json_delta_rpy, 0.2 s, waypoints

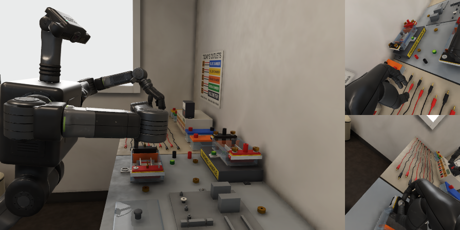R 316 240 62, 0 1 -100, -1 100 1, 5, tips 18 32 107, 18 60 108, 7 45 64, -10 42 58, -22 41 52. L 417 431 192, 0 0 -100, -86 50 0, 15, tips 15 -32 124, 24 -62 126, 6 -62 125, -10 -40 66, -22 -39 60. Base. Camera 326 -903 442, 13 97 -19, 99 -13 3

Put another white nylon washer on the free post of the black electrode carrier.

{"right": {"position": {"x": 0.1, "y": 0.0, "z": 0.0}, "grip": 0.00, "thumb": {"thumb_x": 0.0, "thumb_y": 2.0, "thumb_z": -1.0}, "index": {"index_x": 1.0, "index_y": -3.0, "index_z": -1.0}, "middle": {"middle_x": 0.0, "middle_y": 0.1, "middle_z": 0.0}, "ring": {"ring_x": -0.5, "ring_y": -0.5, "ring_z": 0.7}, "little": {"little_x": 0.3, "little_y": 0.0, "little_z": -0.2}}, "left": {"position": {"x": -0.1, "y": -0.1, "z": 0.0}, "thumb": {"thumb_x": 0.0, "thumb_y": 0.0, "thumb_z": -0.1}, "index": {"index_x": -0.1, "index_y": -0.4, "index_z": -0.4}, "middle": {"middle_x": 0.0, "middle_y": -0.1, "middle_z": 0.0}, "ring": {"ring_x": 0.0, "ring_y": 0.1, "ring_z": -0.1}, "little": {"little_x": 0.3, "little_y": -0.3, "little_z": -0.7}}, "base": {"forward": -0.1, "left": 0.2, "turn_left": 0.0}}
